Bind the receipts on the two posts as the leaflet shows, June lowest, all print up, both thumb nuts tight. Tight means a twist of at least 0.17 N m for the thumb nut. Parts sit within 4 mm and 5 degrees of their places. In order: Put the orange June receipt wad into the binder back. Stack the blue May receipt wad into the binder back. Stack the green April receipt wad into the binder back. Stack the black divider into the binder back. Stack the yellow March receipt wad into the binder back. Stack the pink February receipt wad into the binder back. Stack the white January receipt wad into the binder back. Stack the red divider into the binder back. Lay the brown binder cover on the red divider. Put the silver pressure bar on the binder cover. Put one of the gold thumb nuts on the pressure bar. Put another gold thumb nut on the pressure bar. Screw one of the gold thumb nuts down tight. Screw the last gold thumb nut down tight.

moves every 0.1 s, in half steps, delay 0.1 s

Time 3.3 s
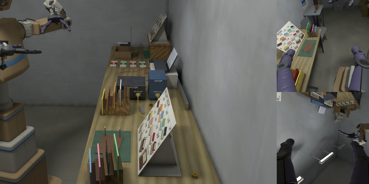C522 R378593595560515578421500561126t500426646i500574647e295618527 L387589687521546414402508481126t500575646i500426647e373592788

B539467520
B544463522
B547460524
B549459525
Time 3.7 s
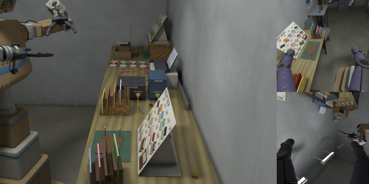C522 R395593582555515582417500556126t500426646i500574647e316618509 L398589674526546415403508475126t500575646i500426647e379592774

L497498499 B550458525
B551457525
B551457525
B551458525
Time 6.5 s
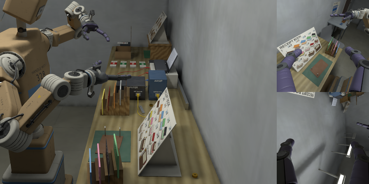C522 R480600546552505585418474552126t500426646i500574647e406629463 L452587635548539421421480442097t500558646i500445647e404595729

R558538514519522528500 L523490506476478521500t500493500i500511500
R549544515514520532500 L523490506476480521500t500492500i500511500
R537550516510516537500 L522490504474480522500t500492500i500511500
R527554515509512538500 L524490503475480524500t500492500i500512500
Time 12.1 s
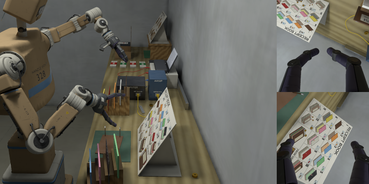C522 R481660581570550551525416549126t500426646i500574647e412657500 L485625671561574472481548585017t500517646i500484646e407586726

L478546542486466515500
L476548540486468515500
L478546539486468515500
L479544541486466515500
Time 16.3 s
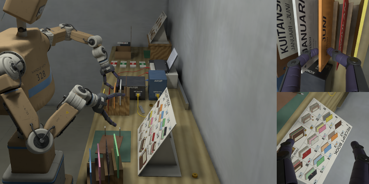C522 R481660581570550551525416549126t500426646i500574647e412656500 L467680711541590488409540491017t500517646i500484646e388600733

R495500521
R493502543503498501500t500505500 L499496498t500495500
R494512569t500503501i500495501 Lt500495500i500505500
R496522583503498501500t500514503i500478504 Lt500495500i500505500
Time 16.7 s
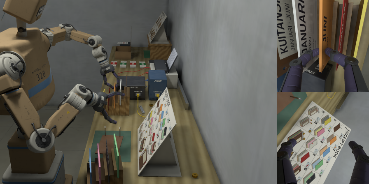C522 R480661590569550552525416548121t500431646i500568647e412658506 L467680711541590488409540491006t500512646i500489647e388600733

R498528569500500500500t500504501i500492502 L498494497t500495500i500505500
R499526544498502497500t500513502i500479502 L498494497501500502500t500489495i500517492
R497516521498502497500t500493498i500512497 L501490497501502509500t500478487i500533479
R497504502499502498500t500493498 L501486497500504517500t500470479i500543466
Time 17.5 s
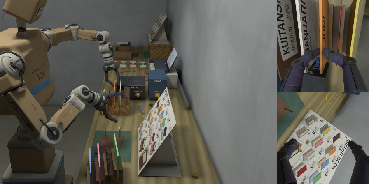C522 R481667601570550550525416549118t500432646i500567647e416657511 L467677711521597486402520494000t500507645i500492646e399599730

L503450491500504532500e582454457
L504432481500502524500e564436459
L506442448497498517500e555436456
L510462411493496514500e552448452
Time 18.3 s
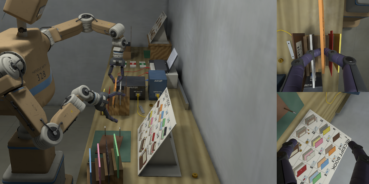C522 R481667601570550551525416549119t500432646i500567647e416657511 L471664686491598480401490494000t500508645i500492645e424581713

L521522392494498509500
L521528392494498506500
L521532396493498504500
L525530394493498504500
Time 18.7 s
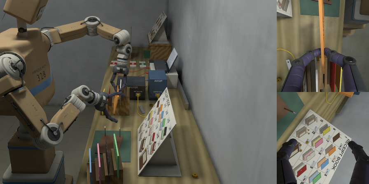C522 R481667601570550551525416549119t500432646i500567647e416657511 L476670661485596475402482493000t500508645i500492645e438585696

L528522394489496505500
L528510394485494506500
L529494396477490506500
L528480399471488507500
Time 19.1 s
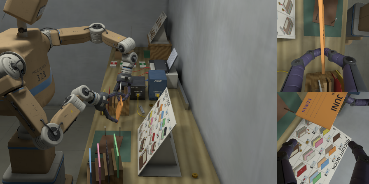C522 R481667601570550551525416549119t500432646i500567647e416657511 L481673641481593467403477492000t500508645i500492645e444590684

L529468403466488511500
L527462414467488508500
L520466433473490506500
L513474455479492505500e502508474
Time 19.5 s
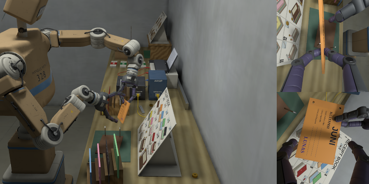C522 R481667601570550551525416549119t500432646i500567647e416657511 L488667621479581446406468489000t500508645i500492645e447594670

L504484478e501504487
L497492492496498501500e502502496
Le499504496
hold
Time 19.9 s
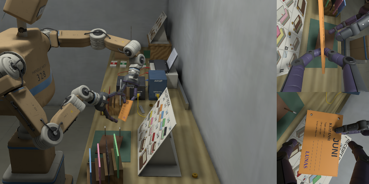C522 R481667601570550551525416549119t500432646i500567647e416657511 L489665616478577440407465489000t500508645i500492645e447595666

hold
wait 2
L494498502
R496498501 L491498501
L491498501
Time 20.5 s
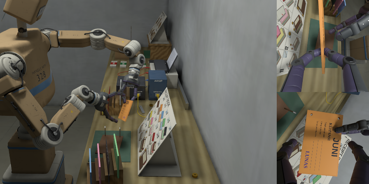C522 R481667601570550551525416549119t500432646i500567647e416657511 L489665616479577440407466489000t500508645i500492645e447595667

Lt500470480i500540471
hold
hold
R507502503505504504500
R516506506510508508500
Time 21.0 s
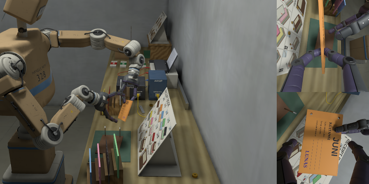C522 R481667601570550551525416548119t500432646i500567647e416657511 L489665617478577440407465489000t500508645i500492645e447595668

R526512506510506508500
R531512506508504504500
R521508503
hold
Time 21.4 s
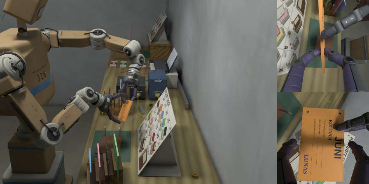C522 R487670602570551551531415542119t500432646i500567647e416658515 L489665617479577440407466489000t500508645i500492645e447595667

hold
hold
Rt500507500i500494500
R496496501500502500500t500513500i500488500
hold
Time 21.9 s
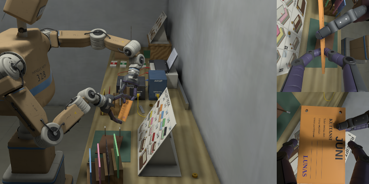C522 R487670602570550551531415542108t500438646i500562647e416658515 L489665617479577440407466489000t500508645i500492645e447595668

R497496499500500500500t500500501i500498500
Rt500503501i500493502
Rt500509502i500485503
Rt500513501i500481502 Lt500476486i500532481
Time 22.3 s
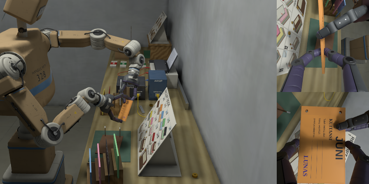C522 R487670602570551550531415542102t500440647i500558647e416658515 L489665617479577440407466489000t500508645i500492645e447595668

R497498499t500515500i500479500 Lt500492496i500512495
Ri500480500 Lt500501500i500499500
Lt500503500i500497500
Rt500515501 Lt500504500i500495500
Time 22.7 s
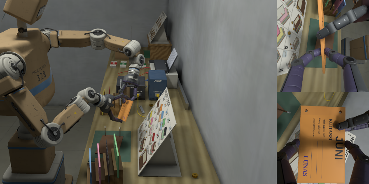C522 R487670602570551551531415542099t500441646i500557648e416658515 L489665617479577440407466489004t500511646i500490646e447595668

Lt500517499i500482500
Lt500529499i500469500
Lt500536500i500463501
Lt500538500i500460500
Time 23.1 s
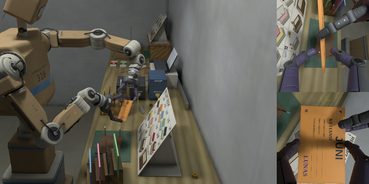C522 R487670602570551551531415542100t500441646i500557648e416658515 L489665617478577440407466489044t500531646i500471646e447595668

Lt500538500i500466501
Lt500525500i500473499
Li500484499
Lt500504499
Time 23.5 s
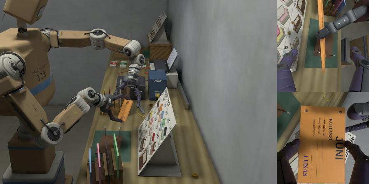C522 R487670602570551551531415542100t500441646i500557648e416658515 L489665617479577440407466489126t500573646i500430647e447595668

Lt500502500
Lt500501500
hold
hold
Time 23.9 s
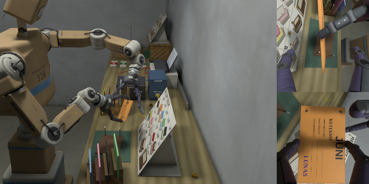C522 R487670602570551551531415542100t500441646i500557648e416658515 L489665617479577440407466489126t500575646i500426646e447595668

L496496501
L495492503
L501476512501500497500
R494498499 L503462519501500494500
R486504493507496503500 L499468513504506485500
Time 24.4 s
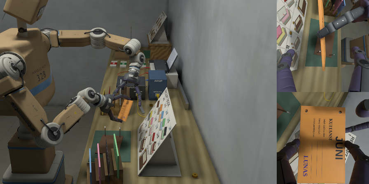C522 R487670602570551551531415542100t500441646i500557647e416658515 L490662618480577440406467489126t500575646i500426646e447594668

R477510487515494504500e475510474 L489484502506510474500
R462520480521492510500 L485490496509512467500
R454524478526490516500 L485492496510512464500
R455524480524492525500 L486496493510512464500
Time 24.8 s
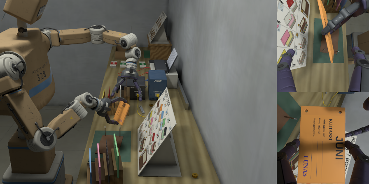C522 R480674599563547561536412531100t500441646i500557647e408661507 L489659619493584446401489496126t500575646i500426646e444591682

R461520485517496532500 L486496490509512467500
R468514492507502536500 L487496492511512466500
R477508498500504536500 L488496493508512466500
R484504501497506538500 L487498492508512466500
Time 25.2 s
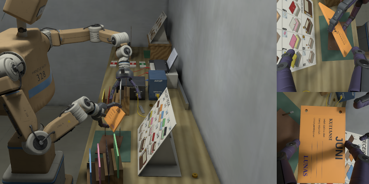C522 R473677597553554565553419524099t500441646i500557647e407661506 L488659618508587451401511503126t500575646i500426646e442591688

R489504502496508537500 L487498492508512466500
R493506500496512537500 L487498492510512464500
R496508498496512537500 L487498492510512464500
R499510496495514535500e557462527 L487498492509512467500
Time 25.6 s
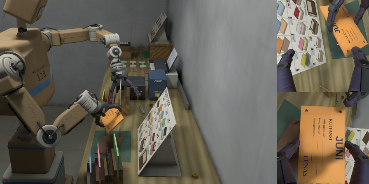C522 R471680598539569560576439520099t500441646i500557647e417657514 L486659616529585456409539515126t500575646i500426646e440592694

R504512495495516535500e559456516 L487498492509512467500
R507514496495518535500e554456512 L486500493511512466500
R508516494496518534500e547458512 L487500492510512464500
R509516492496518534500e543458510 L487498492508512466500
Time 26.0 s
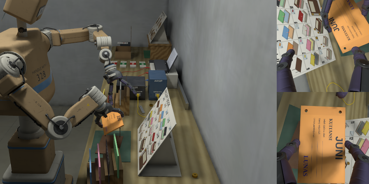C522 R472684597528579554591460511099t500441646i500557647e428648517 L484659615545579458423558526126t500575646i500426646e439593696

R509516492495520532500e538460510 L487498492508512466500
R510516490495520532500e537458511 L487500492510512464500
R509516492497518531500e532460512 L487500492510512464500
R509516492497518531500e529462514 L487500492508512466500
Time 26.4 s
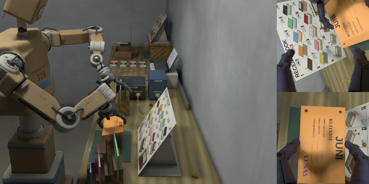C522 R474688595517585549598480500100t500441646i500557647e433642518 L483659614559569458440572535126t500575646i500426646e439596697

R509520492499518530500e525464515 L487498492508512466500
R506530494497514521500e518474509 L487500492508512466500
R502536496498508511500e508488504 L487498492509512467500
R499526496e503496501 L488500493508510473500
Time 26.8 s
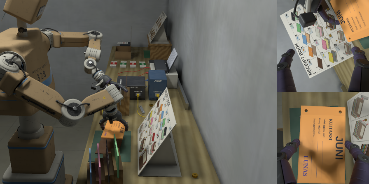C522 R476694594507588547599498489100t500441646i500557647e438636520 L481659612570556456462581544126t500575646i500426646e437603699

Rt500516501i500481500 L492496496504506481500
L497496499502502489500
hold
hold
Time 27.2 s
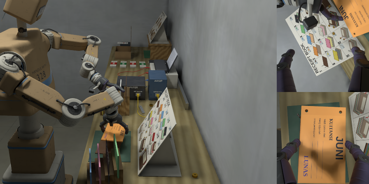C522 R476696594506588546599499488099t500442646i500558647e438635520 L480659612575550456473583548126t500575646i500426646e433611702

hold
hold
hold
L498496497
R498496497 L499496496
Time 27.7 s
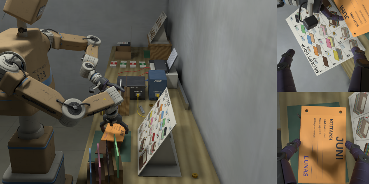C522 R476696594506588546599499488099t500442646i500558647e438636520 L480659612575549456473584548126t500575646i500426646e433612703

hold
L499498498
hold
hold
R477496501e498502494
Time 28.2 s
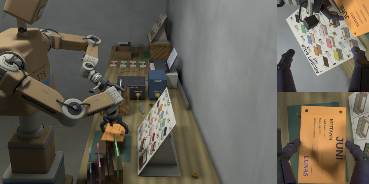C522 R476696594506588546599499488099t500442646i500558647e438635520 L480659612575549456473584548126t500575646i500426646e433612702

R458498502498500501500e495504486
R460502501e496504491
R476502500
R490504500500498500500
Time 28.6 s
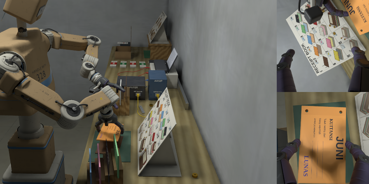C522 R469697594506589546599500488099t500442646i500558647e437637518 L480659612575549456473584548126t500575646i500426646e433612702

R496506498
R498508497
R498508497
R497506499
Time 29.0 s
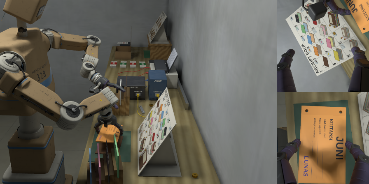C522 R469699594505589546599500489099t500442646i500558647e437637518 L480659612575549456473584548126t500575646i500426646e433612702

R497504502
R498504501
R499504498
R498502497
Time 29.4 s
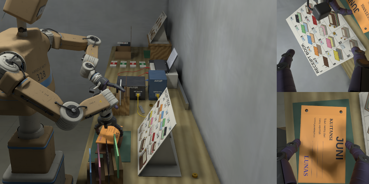C522 R469700594505589546599500489099t500442646i500558647e436638518 L480659612575549456473584548126t500575646i500426646e433612702

hold
hold
hold
R497522499
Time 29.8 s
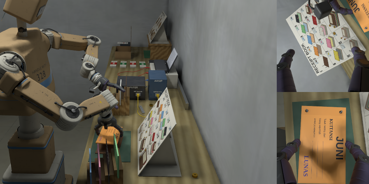C522 R469701594505589546599500489099t500442646i500558647e436638518 L480659612575549456473584548126t500575646i500426646e433612702

R497544499
R496554498
R498550497
R498528497
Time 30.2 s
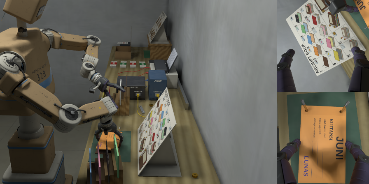C522 R469711594505589546599500489099t500442646i500558647e434642519 L480659612575549456473584548126t500575646i500426646e433612702

R499508498
hold
hold
Rt500511501i500486501
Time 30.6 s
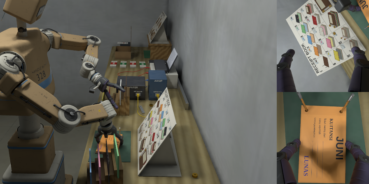C522 R469713594505589546599500489100t500442646i500558647e433642519 L480659612575549456473584548126t500575646i500426646e433612702

Rt500504501i500495501
R498486497t500499500i500501500
R498468494t500497500i500503500
R498448487t500495500i500505500
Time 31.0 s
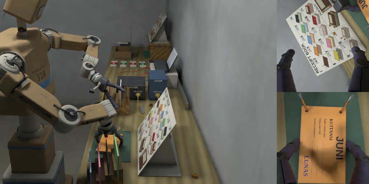C522 R469711594506589546599500489103t500441646i500560647e433642519 L480659612575549456473584548126t500575646i500426646e433612702

R497438478t500487500i500515500
R499446477t500489501
R498462479t500492500i500509500
R498478489t500496500
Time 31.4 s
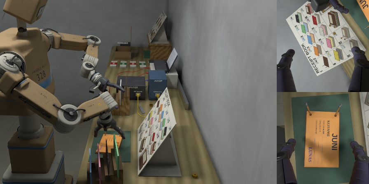C522 R469700590506589546599499489126t500428647i500575647e435639514 L480659612575549456473584548126t500575646i500426646e433612702

Rt500498499
hold
hold
R495482482502502499500t500512500i500488500e506488477
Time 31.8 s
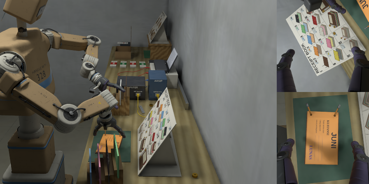C522 R469699589506589546599500489126t500426646i500574647e435639514 L480659612575549456473584548126t500575646i500426646e433612702

R493464464502504496500e508478451
R488446443504506495500t500511500i500490499e506466426
R485434431506506494500t500507499i500491499e502452410
R481430421506506494500t500506499i500490499e495442400
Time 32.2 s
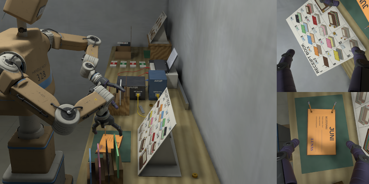C522 R468691581510588547599496485107t500438646i500562647e436635504 L480659612575549456474584548126t500575646i500426646e433612702

R480430417506506494500t500505500i500489500e485446406
R481434414503504493500t500506500i500488500e476446410
R478440411499504491500t500507500i500488500e467444411
R476450408496502491500t500508500i500488500e458452420
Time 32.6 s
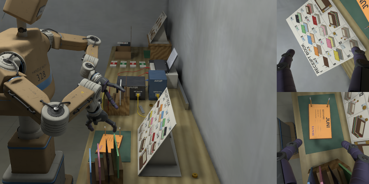C522 R464676561519586548597489480084t500447646i500547647e431621479 L480659611575549456474584548126t500575646i500426646e433612702

R475462406495500489500t500508500i500488500e446460423
R478476399490498485500t500507500i500488500
R479490398487494485500t500507500i500488500
R480508400484490484500t500508500i500488500
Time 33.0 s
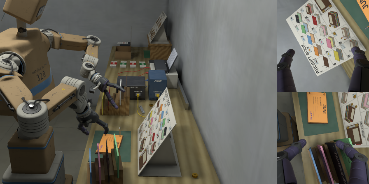C522 R459671540527586543596478483062t500456646i500534647e417613463 L480659611575549456474584548126t500575646i500426646e433612702

R484520402482486483500t500509500i500488500
R487532402480484482500t500512500i500488500
R489538409480482482500t500512500i500490500
R491534426483484485500t500512500i500495500
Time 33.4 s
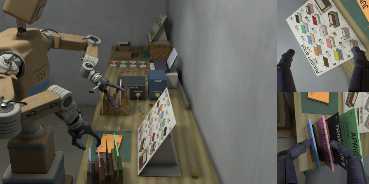C522 R456677519534588535594465497036t500468646i500520647e400609453 L480659611575549456474584548126t500575646i500426646e433612702

R494522448488490489500t500512500i500496500
R496512473494496494500t500506500
Rt500507497i500486495
Rt500504500i500499500
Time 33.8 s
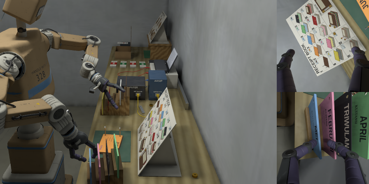C522 R456681512536588532592461504020t500479646i500515646e394607451 L480659611575549456473584548126t500575646i500426646e433612702

Rt500509497i500488495
Rt500517494i500479489
Rt500500501i500501500
R498496504i500511504
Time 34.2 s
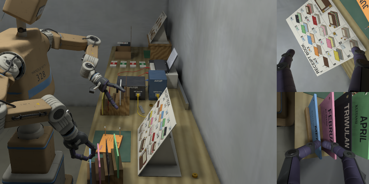C522 R456681512536588532592461504000t500490642i500502641e394607451 L480659611575549456473584548126t500575646i500426646e433612702

R497496507i500514506
R499498506
hold
hold
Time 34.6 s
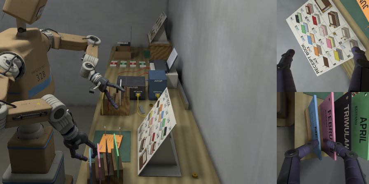C522 R456681513536588532592461504016t500483646i500516647e395607451 L480659611575549456473584548126t500575646i500426646e433612702

hold
R497518502
R498538504500498500500
R498546504
R498542501
